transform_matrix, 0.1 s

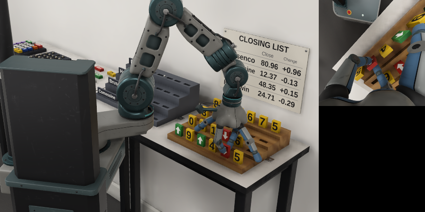R 203 -428 13, 3 4 -100, 82 -58 0, 8, tips 0 -13 157, 124 0 138, 0 14 159, -124 0 138. Base. Camera -1149 -449 764, 90 16 -41, 18 -98 1
matrix: 0.575 0.818 0.034 0.203 0.817 -0.576 0.044 -0.428 0.055 0.002 -0.998 0.013; gripper: 0.008; thumb: 0.000 -0.013 0.157; index: 0.124 0.000 0.138; middle: 0.000 0.014 0.159; ring: -0.124 0.000 0.138
base: 0.000 0.000 0.000

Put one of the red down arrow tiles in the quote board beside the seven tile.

matrix: 0.575 0.818 0.033 0.203 0.817 -0.576 0.043 -0.428 0.054 0.002 -0.999 0.034; gripper: 0.000; thumb: 0.000 -0.008 0.155; middle: 0.000 0.006 0.155
